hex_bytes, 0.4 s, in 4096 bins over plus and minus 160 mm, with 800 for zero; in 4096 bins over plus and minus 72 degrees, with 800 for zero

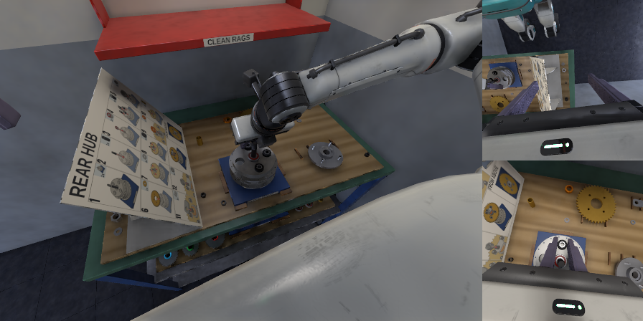R 21 379 365, -17 87 47, 94 0 33, 25. L -321 118 129, 0 100 0, -91 0 -40, 128. Base. Head -24 52. Camera 500, 0 79 62, 100 0 0

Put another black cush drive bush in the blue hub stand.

8028007FB800800800B0F800800800800800800000800800800800800
